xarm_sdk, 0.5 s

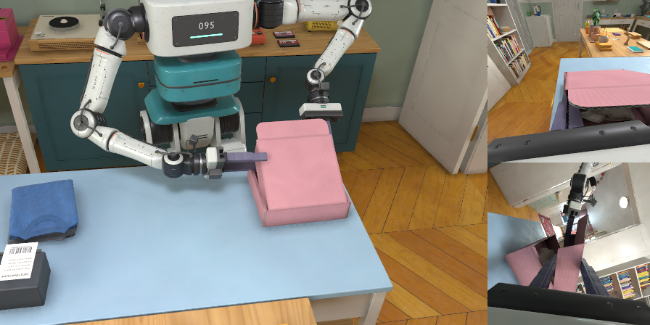R 432 87 881, 17 98 -4, 48 -5 88, 55. L 445 309 870, 83 -13 -54, -9 -99 10, 3. Base. Camera 1492 -381 1788, -73 29 -62, 33 94 4
right.set_servo_cartesian([432.4, 87.0, 881.0, 92.4, -28.7, 168.9])
right.set_gripper_position(366)
left.set_servo_cartesian([445.0, 308.9, 870.4, 169.7, -56.6, 3.3])
left.set_gripper_position(17)
base.move(0.0, 0.0, 0.0)

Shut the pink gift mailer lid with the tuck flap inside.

right.set_servo_cartesian([432.4, 87.1, 881.1, 92.5, -28.8, 168.9])
right.set_gripper_position(346)
left.set_servo_cartesian([446.2, 312.2, 870.0, 169.7, -56.6, 3.3])
left.set_gripper_position(117)
base.move(0.0, -0.1, 0.0)
